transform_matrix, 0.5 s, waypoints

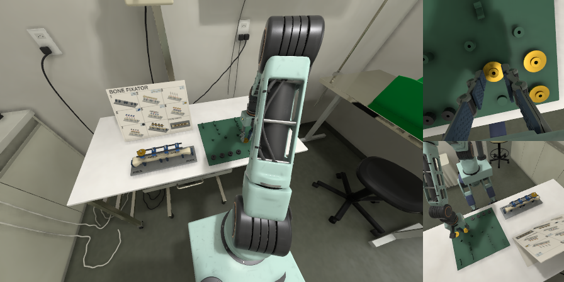R 471 -220 805, 0 0 -100, -1 -100 0, 32. Base. Camera -6 115 1421, 62 -16 -76, -26 -97 0
matrix: 1.000 -0.006 -0.004 0.471 -0.006 -1.000 -0.005 -0.220 -0.004 0.005 -1.000 0.805; gripper: 0.032
base: 0.000 0.000 0.000

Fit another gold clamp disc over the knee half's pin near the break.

matrix: 1.000 -0.006 -0.003 0.472 -0.006 -1.000 -0.005 -0.220 -0.003 0.005 -1.000 0.801; gripper: 0.022
